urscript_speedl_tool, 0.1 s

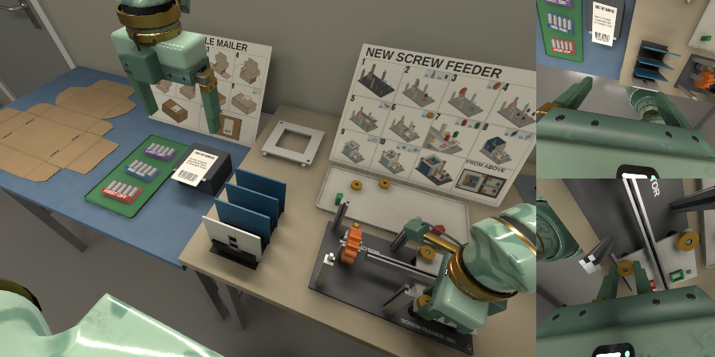R 268 464 122, 0 100 0, 58 0 82, 27. L -138 249 344, 0 100 0, 92 0 -39, 110. Base. Camera 1383, 0 76 65, 100 0 0

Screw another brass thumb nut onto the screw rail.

speedl(in_tool([0.000, 0.000, 0.000, 0.00, 0.00, 0.00]), a=5) # right
rq_move(158) # right
speedl(in_tool([0.000, 0.000, 0.000, 0.00, 0.00, 0.00]), a=5) # left
rq_move(0) # left
set_base([0.000, 0.000, 0.00])
